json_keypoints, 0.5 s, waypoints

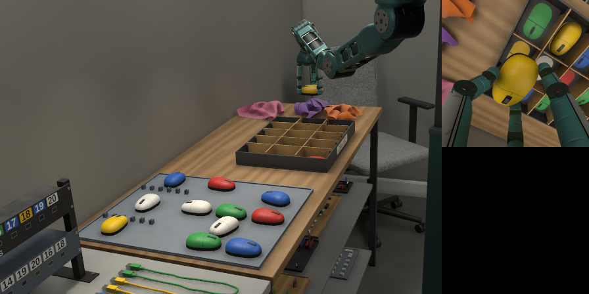R 602 -335 193, 3 -8 -100, -32 94 -9, 67, tips 0 -34 160, 39 22 164, -39 23 164. Base. Camera -640 1422 701, 67 -67 -32, -72 -69 -7
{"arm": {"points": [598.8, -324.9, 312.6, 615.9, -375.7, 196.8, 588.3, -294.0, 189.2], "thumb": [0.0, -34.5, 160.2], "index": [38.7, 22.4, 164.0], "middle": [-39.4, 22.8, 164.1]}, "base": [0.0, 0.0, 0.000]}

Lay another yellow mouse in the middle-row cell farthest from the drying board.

{"arm": {"points": [599.0, -324.2, 216.2, 613.7, -368.0, 99.9, 591.1, -300.5, 93.5], "thumb": [0.0, -25.0, 158.0], "index": [34.9, 20.9, 164.0], "middle": [-35.0, 20.5, 164.2]}, "base": [0.1, 0.0, 0.000]}
